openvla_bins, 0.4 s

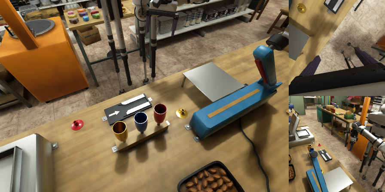R 75 -308 649, -5 67 74, -97 -20 12, 110. Base. Camera 572, -3 -64 -77

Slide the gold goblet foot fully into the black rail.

128 128 128 128 128 128 255 128 110 128
